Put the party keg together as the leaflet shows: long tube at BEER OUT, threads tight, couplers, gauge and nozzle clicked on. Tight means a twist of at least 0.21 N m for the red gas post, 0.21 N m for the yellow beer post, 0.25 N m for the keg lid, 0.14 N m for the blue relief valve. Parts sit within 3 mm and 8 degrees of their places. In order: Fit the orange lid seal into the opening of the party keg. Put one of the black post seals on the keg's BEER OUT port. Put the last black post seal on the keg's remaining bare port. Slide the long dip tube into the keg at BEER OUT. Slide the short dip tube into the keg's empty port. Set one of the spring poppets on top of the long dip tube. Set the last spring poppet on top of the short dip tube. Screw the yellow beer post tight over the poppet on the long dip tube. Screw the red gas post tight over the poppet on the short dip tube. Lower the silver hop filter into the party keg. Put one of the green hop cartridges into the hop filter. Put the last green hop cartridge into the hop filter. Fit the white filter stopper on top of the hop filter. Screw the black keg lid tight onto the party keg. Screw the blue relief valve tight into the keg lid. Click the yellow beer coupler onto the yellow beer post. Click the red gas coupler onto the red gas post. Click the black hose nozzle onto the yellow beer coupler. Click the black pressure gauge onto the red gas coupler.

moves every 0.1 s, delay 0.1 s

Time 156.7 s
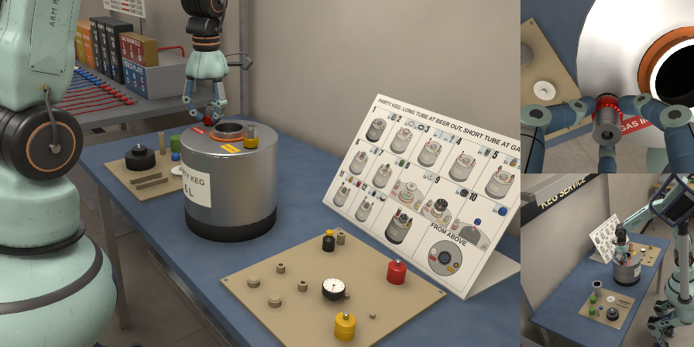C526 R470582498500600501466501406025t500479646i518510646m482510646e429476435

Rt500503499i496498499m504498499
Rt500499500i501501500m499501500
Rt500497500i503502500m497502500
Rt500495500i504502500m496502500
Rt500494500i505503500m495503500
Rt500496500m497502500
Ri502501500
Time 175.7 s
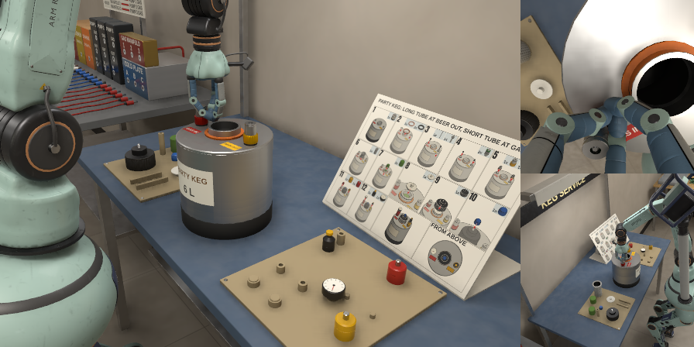C526 R471582498500600500469501405000t500499644i509499647m506509641e429476435

R503489501t500527478m522475471
R502484500t500516486i470498474m508477484
R501479500t500514488i472499476m505478486
R500481500t500499501i485506495m491485503
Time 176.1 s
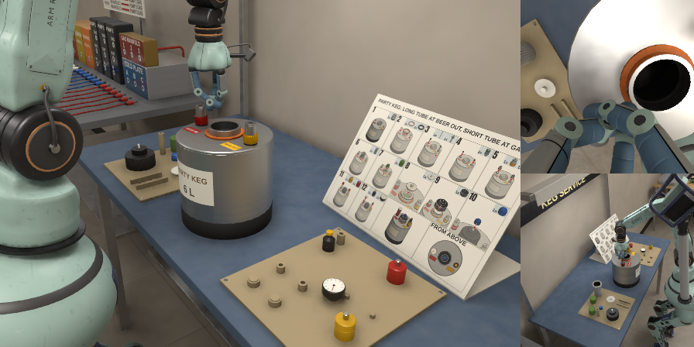C526 R472576498501600501469501405019t500514636i499484638m521508631e428475434

R500485500t500481511i503518508m474494516
R500492500
hold
R500500500i496515502
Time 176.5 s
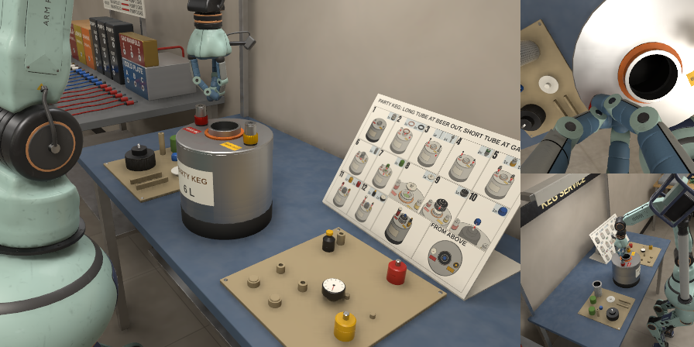C526 R472571498501600501469501405006t500503643i509489645m513506639e426475431

Rt500494503
Ri494512501
Rm483497507
R500500500500498500500t500494502i496510501m483501507
R499500501500494500500t500486503i503513502m477504508
R498500501500487500500t500479502i511518501m469509508
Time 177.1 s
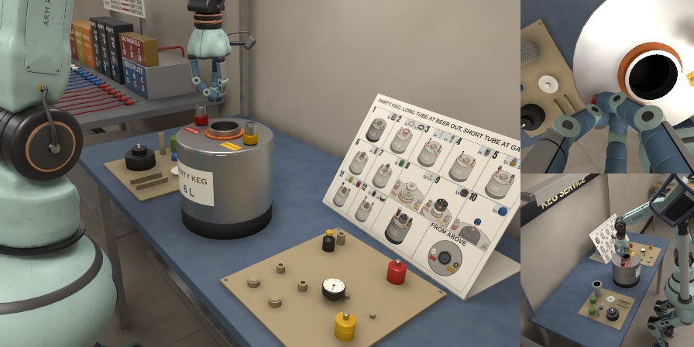C526 R472571498500600500470501405002t500500645i512491647m511506639e426475432

R497500501500479500500t500476501i514516499m471511504
R496499501500472500500t500482500i512513499m481506501
R495499501501467500500t500490499
R494499501501463500500
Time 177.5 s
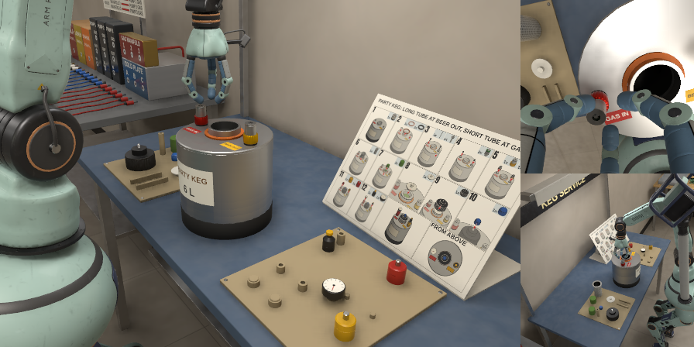C526 R471571498501600500499500400035t500475647i523509647m479515646e426474431

R494499502500461500500i500502500
R494499502500460500500
R494500502500462500500
R495500502500464500500
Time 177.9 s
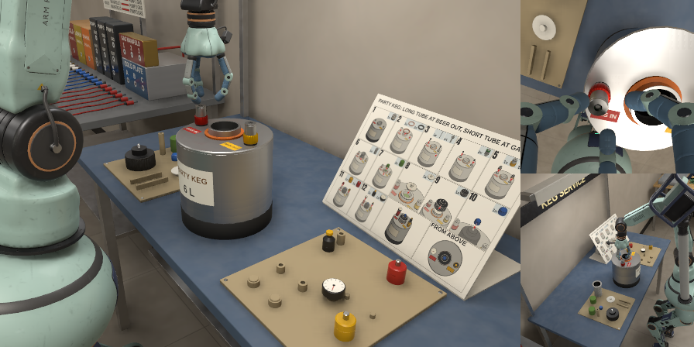C526 R468571499501600501555500416042t500471646i525514647m475515647e425474430

R496499502500468500500
R496499501500475500500
R497500500500483501500
R498500500500490501500
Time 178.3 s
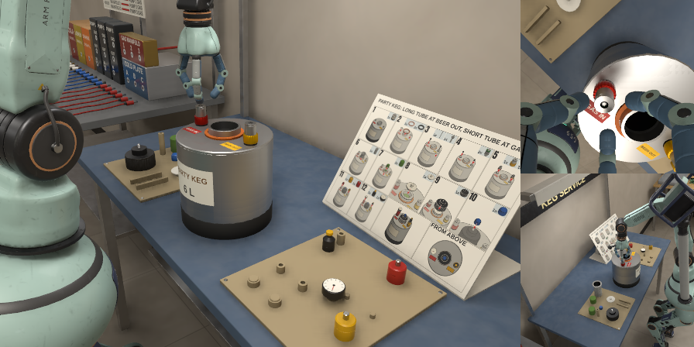C526 R466570500501600501587500451042t500471646i525514647m475515647e425474430

R500500501500496500500
hold
R500500500
hold
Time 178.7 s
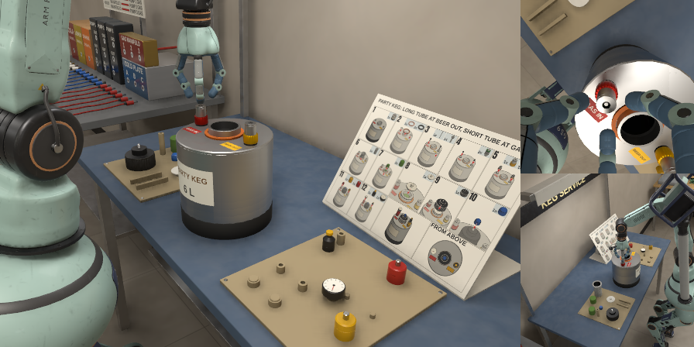C526 R466570500500600501591500459042t500471646i525514647m475515647e425474430

R500502499
R500506498
R499512498
R499518499
R500521499
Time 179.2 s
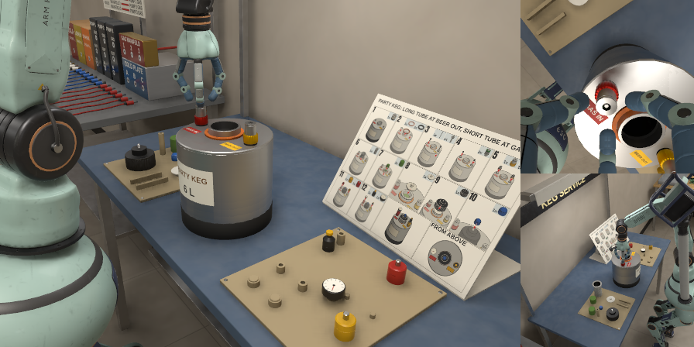C526 R465573499500600501591500459042t500471646i525514647m475515647e425474431

R500518500
R500514500
R500510500
R500507499
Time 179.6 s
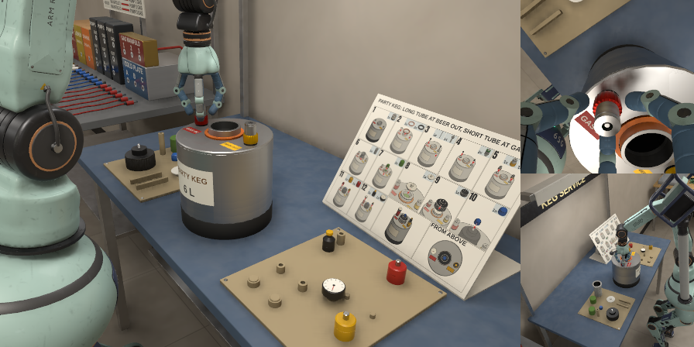C526 R465581499500600501591500459042t500471646i525514647m475515647e427475434

hold
R500501500
hold
hold
Rt500510500i490494500m509494500
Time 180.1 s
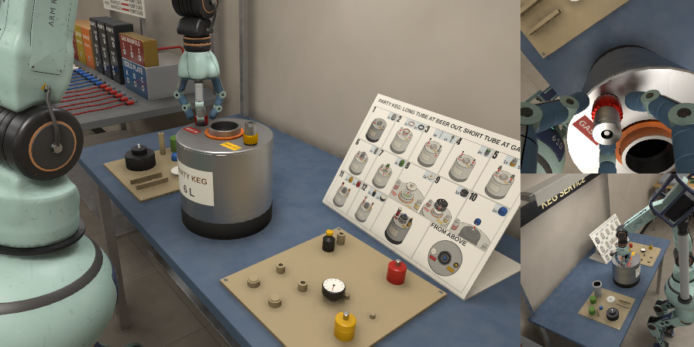C526 R465583499500600501591500459042t500471646i525514647m475515647e427475434

Rt500511500m510494500
Rt500505500i496498499m504497499
Rt500512495i483491491m516491492
R500500500t500523487i470483479m528484480
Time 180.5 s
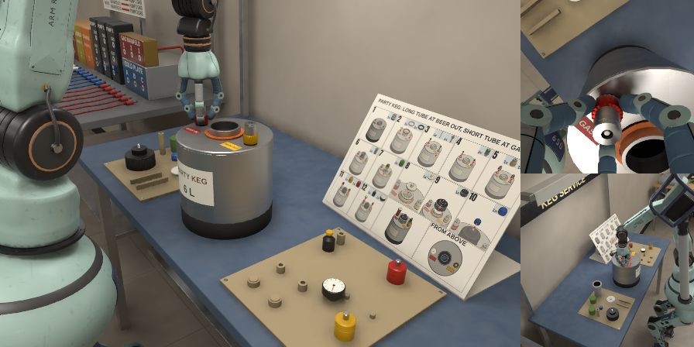C526 R465583499500600501591500459028t500478647i519511648m481511647e427475434

Ri471483480m527484482
R500499500500508500500t500524486i470482478m528483480
R500499500500524500500t500526484i466481474m530481476
R500499501500529500500t500529482i463480470m533479473
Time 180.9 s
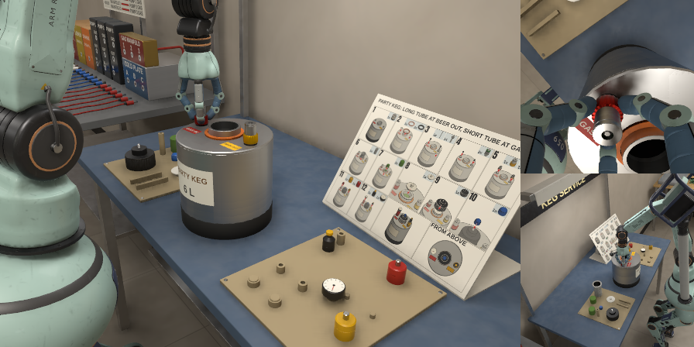C526 R465583499500600501589500455024t500480646i519510646m484511645e427475434

R500499501500517500500t500530480i461480467m533476470
Rt500525485i464484474m528477477
Rt500523487i465486477m525477479
Rt500526484i462485472m528475475
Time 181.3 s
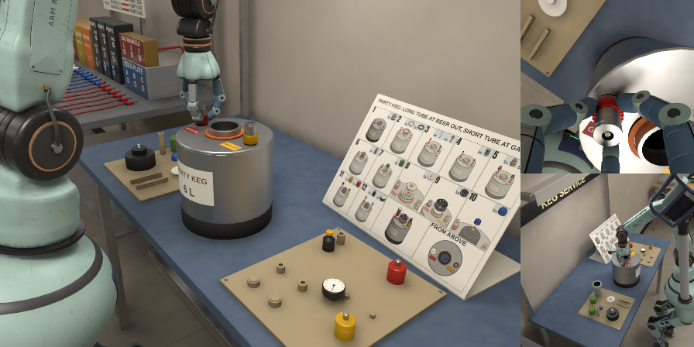C526 R465583499500600501574500433024t500481645i519507646m485513645e428475435

R500499500500510500500t500529482i459483468m531473471
R500499500500530500500
R500499500500536500500i459485468m531472471
R501499500500522500500t500529481i458488468m528469471
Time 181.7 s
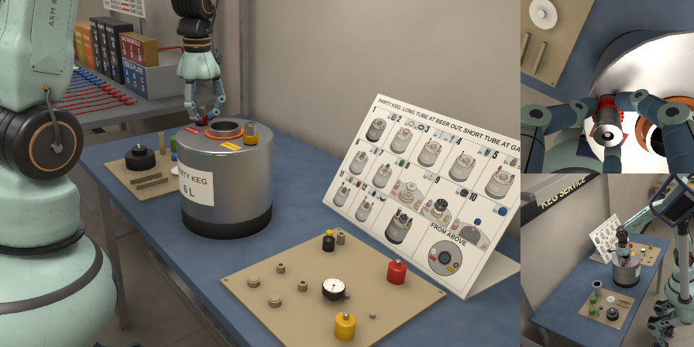C526 R465583499500600501554501416023t500481645i520504645m488516645e427475434

R501498500
Rt501529481i456491468m524466471
hold
R501498499500503500500t501529481i456493469m524464470
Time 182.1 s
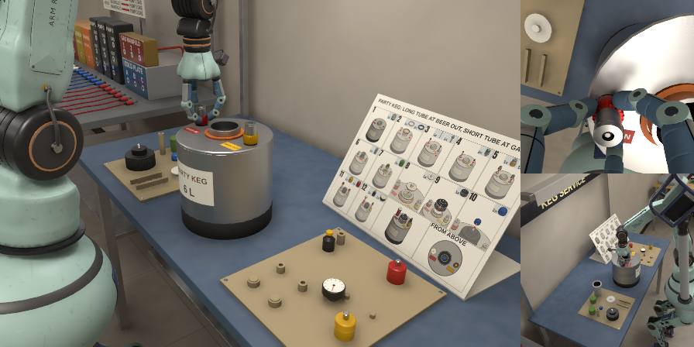C526 R465583499500600501544501410023t500481645i519503645m488516645e427475434

R499498499500507500500
R498498499500508500500t501529481i459496471m526462469
hold
Rt501529481i459498471m525461468
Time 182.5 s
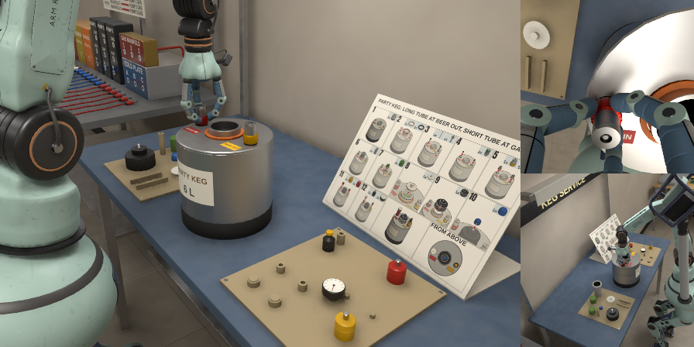C526 R466583499500600501536501407022t500481645i517502645m487517645e428475435

hold
Rt501529481i459499472m524459468
Rt501517491i473497485m522474481
Rt500502499i497500499m502497499
R498497499t500498500i502501500m499501500
R498497499t500497500i503502500m496501500
Rt500491500i508508500m490502500
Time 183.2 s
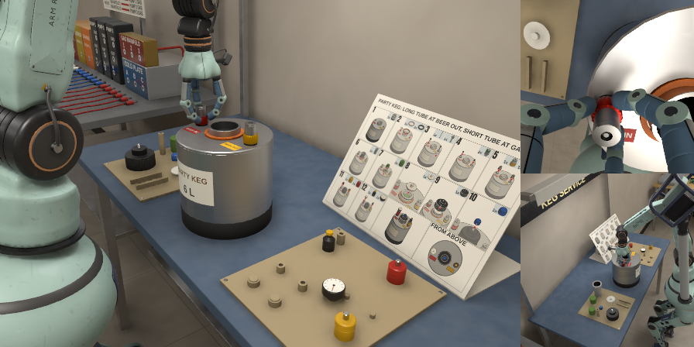C526 R466583499500600501536501407027t500479645i520503646m486518645e427475434

R499498499t500475501i521517500m477509501
R500495500t500474501i525522500m474508501
R500490500t500482501i517515501m480505501
R500481500i507507500
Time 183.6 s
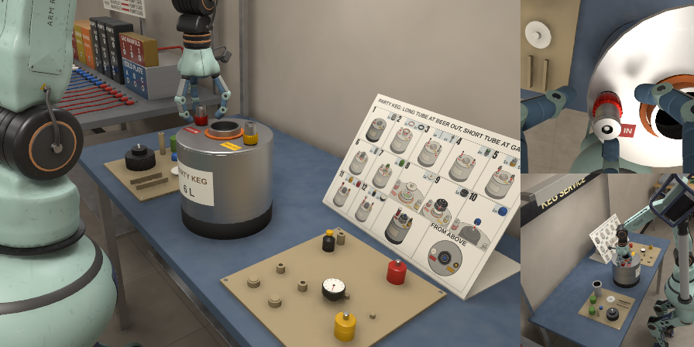C526 R465581499500600501536501407074t500454646i540521646m464525646e427475434

R500469501i500502500m496500500
R500465507499499500500
R501471516499496500500
R502484526500486500500
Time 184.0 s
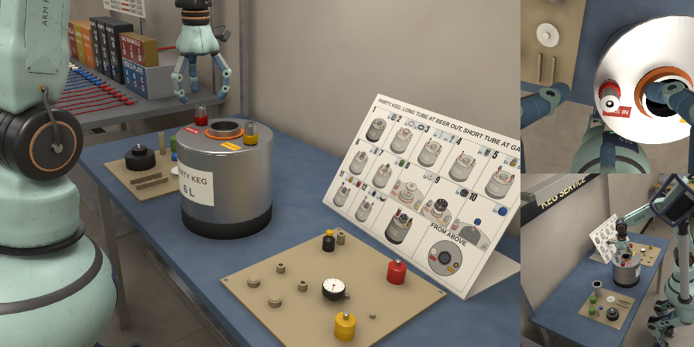C526 R465567502501600501538501408083t500451647i543525646m457525647e425474431

R502497535500471500500
R501507539500459500500
R501513535500453500500
R501515529501451500500
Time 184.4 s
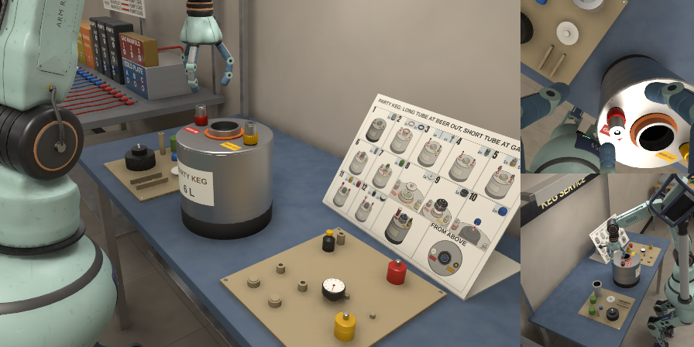C526 R466568516500600500576500435083t500451647i543525646m457525647e429477440

R501515526501450500500
R501515524501449500500
R500515523500450500500
R500516522500449500500
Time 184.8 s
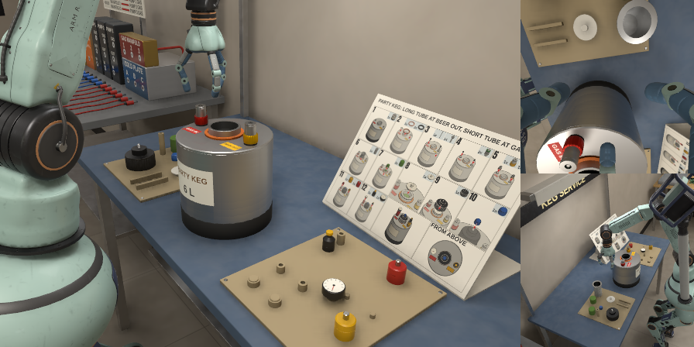C526 R466574527500600500600500506083t500451647i543525646m457525647e433482451

R501516521501449500500
R501517521501450500500
R500519522501449500500
R500521524500449500500
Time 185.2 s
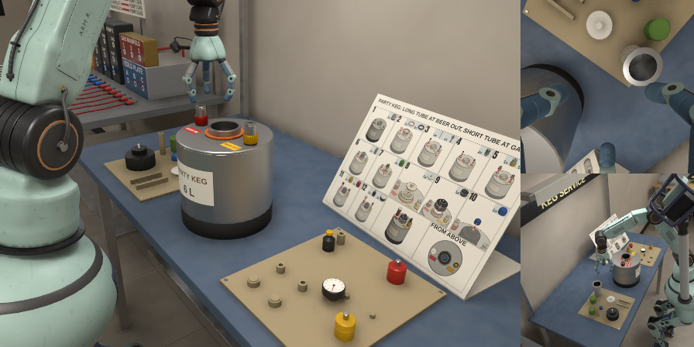C526 R466582537500600500567499574083t500451647i543525646m457525647e436487460

R501525526500449500500
R501529526501455500500
R501533525501466500500
R501532520501478500500
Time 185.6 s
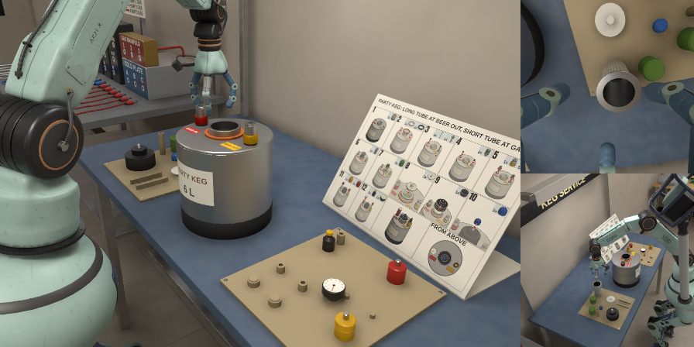C526 R466593548500600500503500600083t500451647i543525646m457525647e438496471

R500525510501490500500
R500514503
R500505500
R500501500
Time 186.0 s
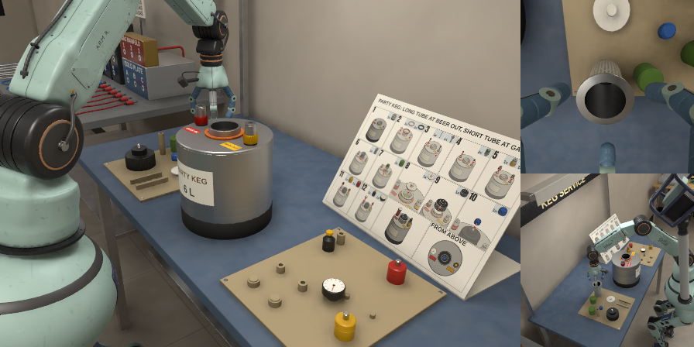C526 R466602552500600501488499599083t500451647i543525646m457525647e440502478

hold
hold
R500504499
R501509499
R501511499
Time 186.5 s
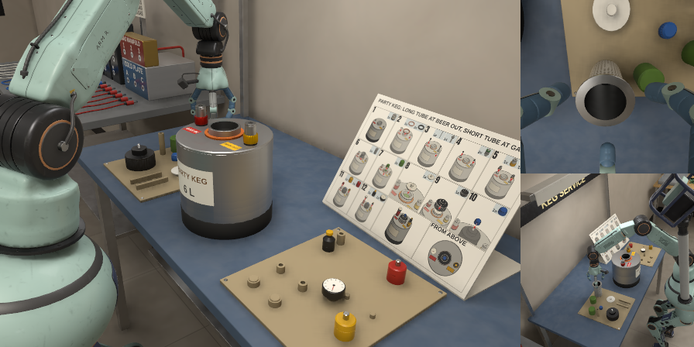C526 R466604552500600501489499599083t500451647i543525646m457525647e440503478

R501511499
R501510499
R500508499
R500504500
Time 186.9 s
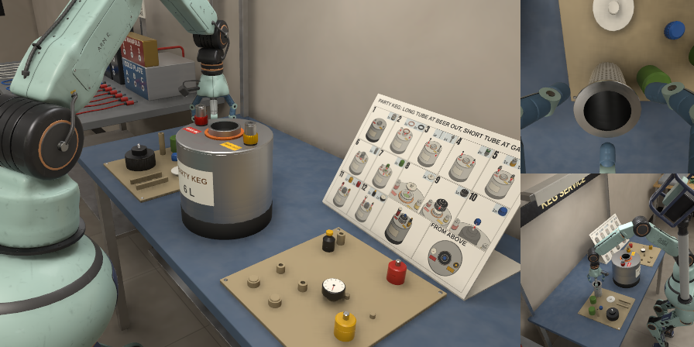C526 R467608552500600501489499599083t500451647i543525646m457525647e441504479

hold
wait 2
Rt500510500i491495500m509495500
hold
hold
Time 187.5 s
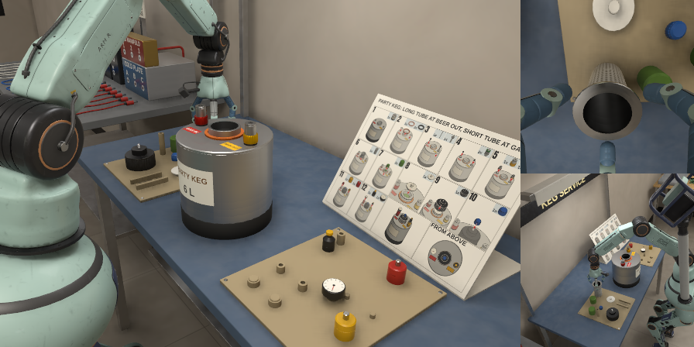C526 R467609552500600501489499599074t500456647i539523646m461523647e441505479

hold
Rt500504500i496497501m505496500
Rt500505499i494496500m506495499
Rt500507499i492495500m508493499
Rt500508498i491494499m509493498
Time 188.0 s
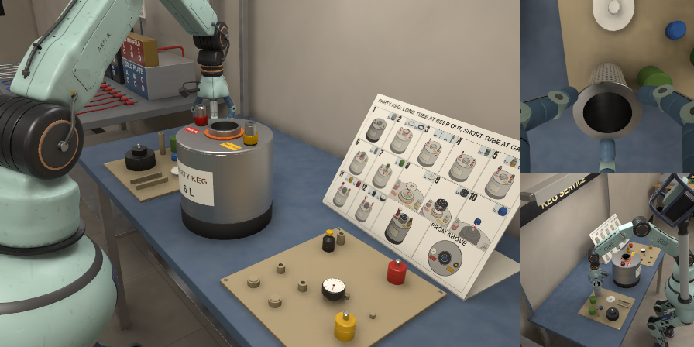C526 R467609552500600501489499599066t500459647i536521647m464521647e441505479

Ri490494498m511492498
Rt500509497i489493497m512492497
hold
hold
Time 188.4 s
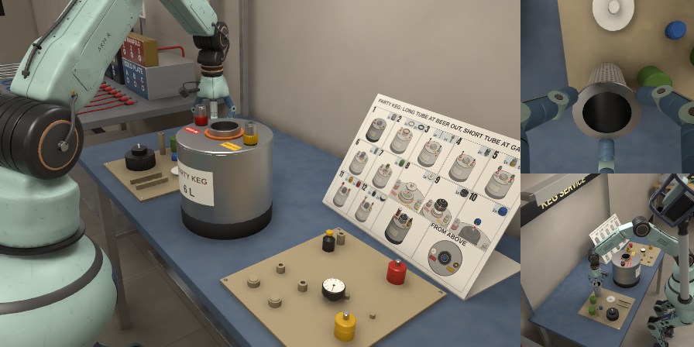C526 R467609552500600501489499599065t500459646i535520647m464519647e441505479

R500494500
R500485500
R500472499
R500460497
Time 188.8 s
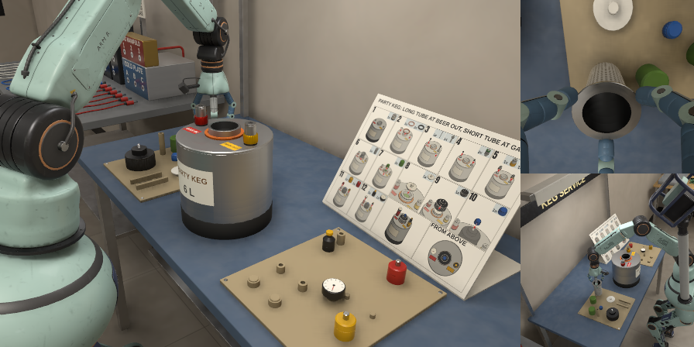C526 R467605552500600501489499599065t500459646i535520647m464519647e441503478

R501453495
R502449492499499500500
R502450488499498500500
R503451485500498500500
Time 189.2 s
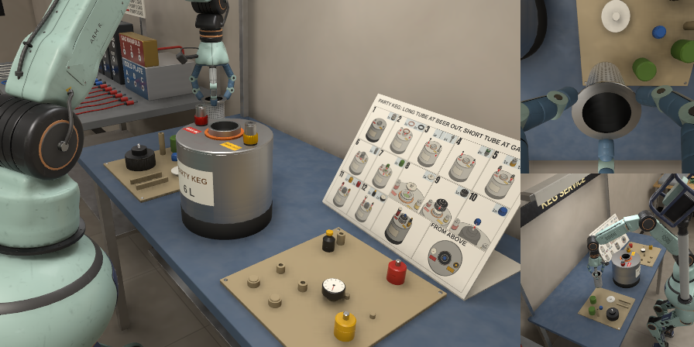C526 R467584549500600501488499599065t500459646i535520647m464519647e438496472

R504451480500498500500
R505454476499497500500
R506458472499497500500
R506461468499497500500
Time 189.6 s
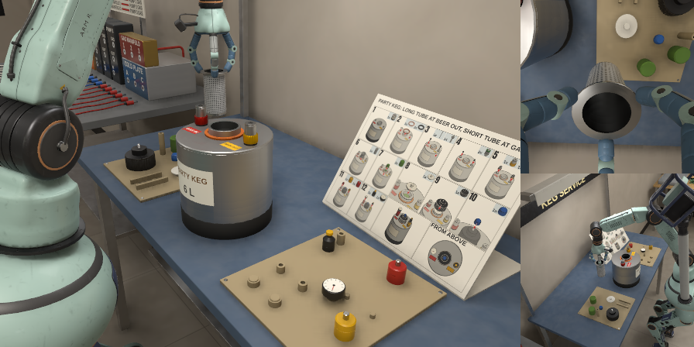C526 R469563539501600501484499599065t500459646i535520647m464519647e436488461

R507464463499497500500
R508468459500496500500
R508473456500496500500
R508477454499497500500
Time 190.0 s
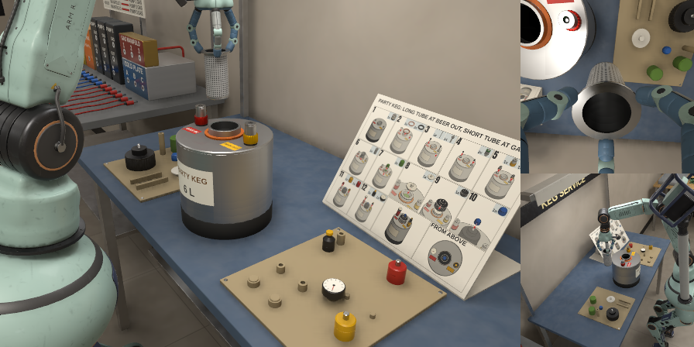C526 R473548523501600502479499598065t500459646i535520647m464519647e432480447

R509482452499497500500
R510487451
R509494450499498500500
R509500451
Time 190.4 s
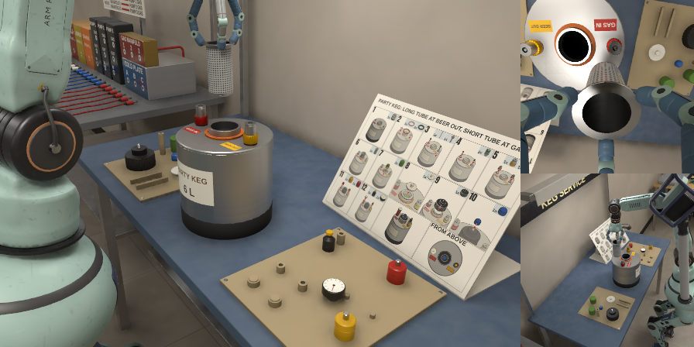C526 R477541501501600502475499597065t500459646i535520647m464519647e426475432

R508508458
R506514469
R504516483
R501513494
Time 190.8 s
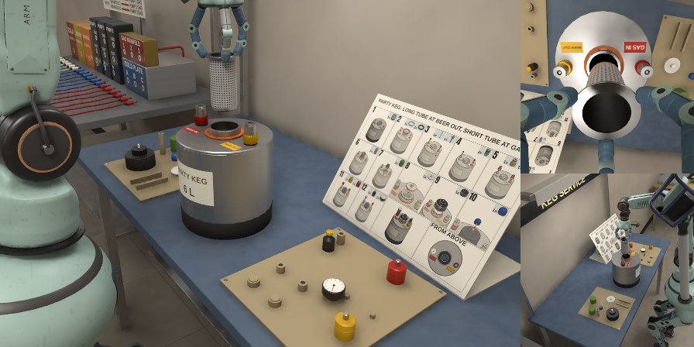C526 R480545485501600501474499597065t500459646i535520647m464519647e420472423

R500508499
hold
hold
hold
R500505500500500501500
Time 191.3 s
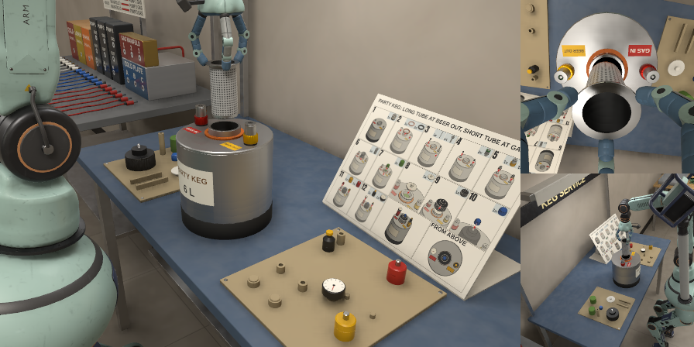C526 R480548484501600500474500597065t500459646i535520647m464519647e419472423

R500511500
R500513500501500501500
R500512499
R500512499
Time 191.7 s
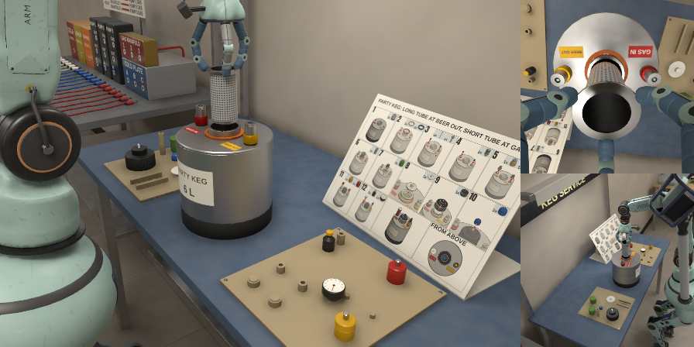C526 R480552484499600501474499597065t500459646i535520647m464519647e420473423

R500512500
R500518500
R500524500
R500529500
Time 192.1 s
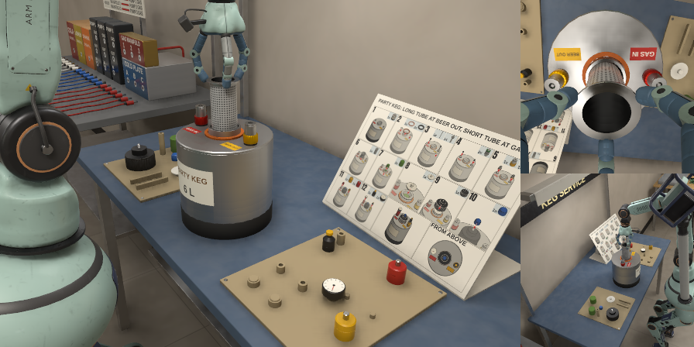C526 R480558484499600501474499597065t500459646i535520647m464519647e421473424

R500531500
R500532499
R499530499
R499523500
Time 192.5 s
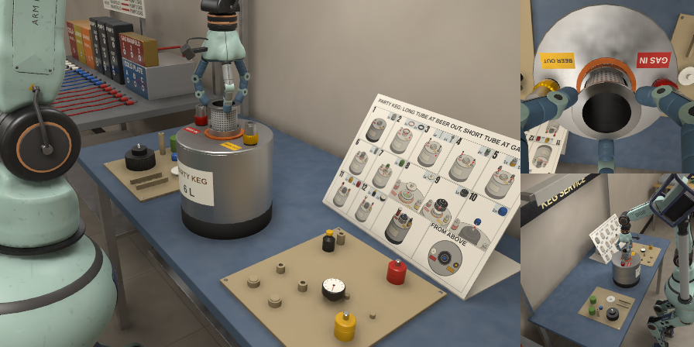C526 R480574484499600501474499597065t500459646i535520647m464519647e425474429

R500515500
R500511500
R500508499
R500504500
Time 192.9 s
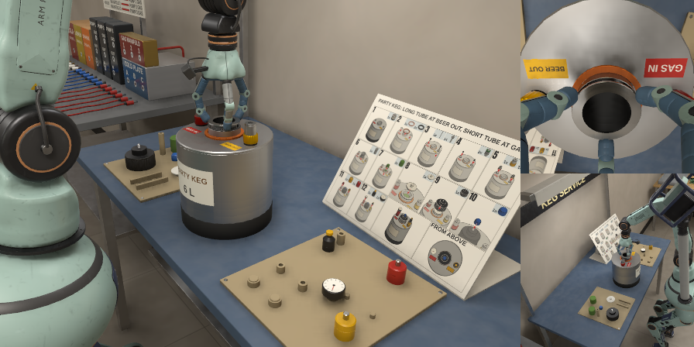C526 R480580484499600501474499597065t500459646i535520647m464519647e427474430

hold
hold
hold
R500499500t500501500i500500499m501500500
Rt500501500i499500500m501500500
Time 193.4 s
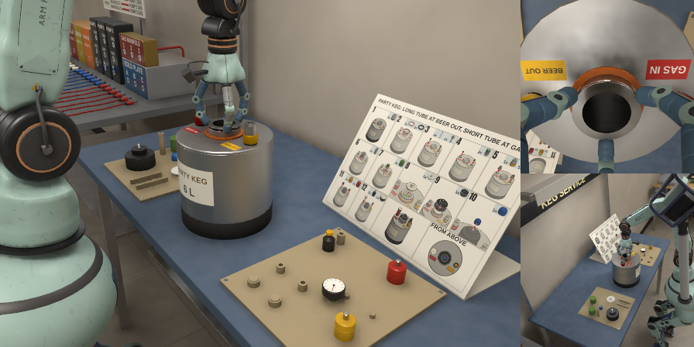C526 R480581484499600501474499597065t500459646i535520647m464519647e427475431

R500498500t500498500i502501500m498501500
Rt500496500i503502500m497501500
R500498500t500494500i506503500m494503500
R500498500m496503499
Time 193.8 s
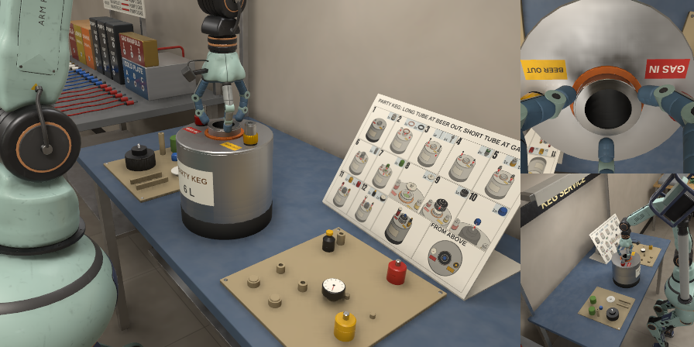C526 R480580484499600501474498597071t500456646i537522647m462521647e427475430

R500498500
R500497500i501501499
R500496500m500501500
R500497500
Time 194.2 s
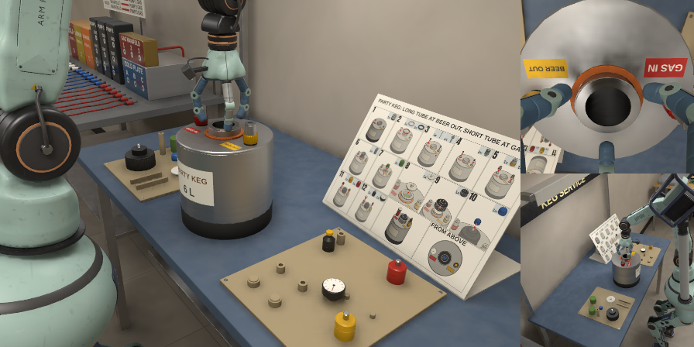C526 R480579484499600501474499597079t500453646i541524647m459523646e427474430

R500498500
hold
hold
hold
R500493500t500511500i490494500m510494500
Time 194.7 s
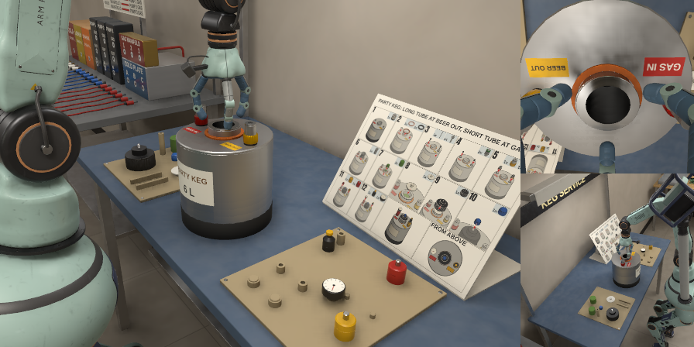C526 R480578484499600501474499597079t500453646i541524646m459524646e426474430

R498485503t500508499i490494499m510494499
R494477512t500503500i497498500m503498500
R490473524t500501500i499499500m501499500
R484478536t500513498i485491496m516491496
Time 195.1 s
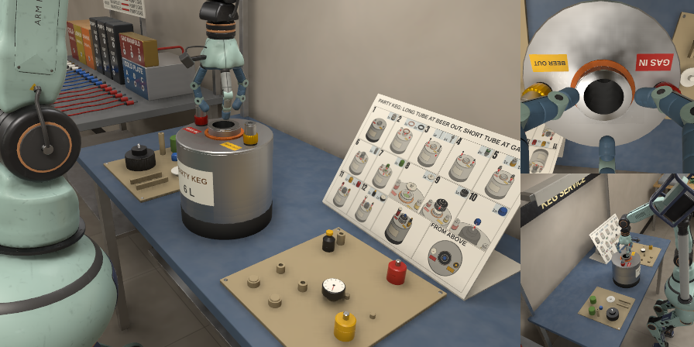C526 R479572486499600501474498597062t500460646i533519646m467519646e425474428

R479488545499500500500t500504500i497498500m503499500
R477497549499501500500t500509498i489494497m512494497
R477503550500502500500t500496501i506503502m494504502
R478509549501502500500
